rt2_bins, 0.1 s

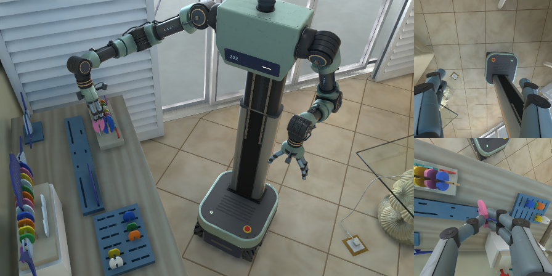R 466 -536 299, 8 19 -98, 39 90 21, 0, tips 0 -4 144, 12 13 147, -12 13 147. L 260 260 219, 0 0 -100, 0 -100 0, 126, tips 0 75 145, 12 -74 147, -12 -74 147. Base. Camera 1281 401 1375, -62 -31 -72, -47 88 3

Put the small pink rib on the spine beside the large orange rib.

0 128 127 128 128 128 128 255 128 128 128 128 128 128 128 128 128 128 127 128 128 128 128 0 128 128 128 128 128 128 128 128 128 122 114 117
